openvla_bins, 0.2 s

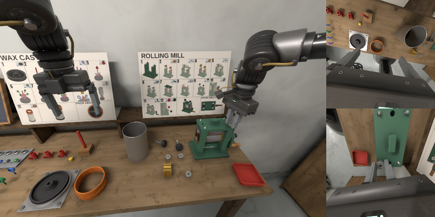R 281 60 501, 0 86 52, -30 -49 82, 22. L -268 8 381, 0 86 52, 100 -5 8, 110. Base. Camera 497, 0 -86 -52

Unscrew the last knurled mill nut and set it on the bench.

128 128 128 127 50 80 28 128 128 128 128 128 128 255 128 128 128
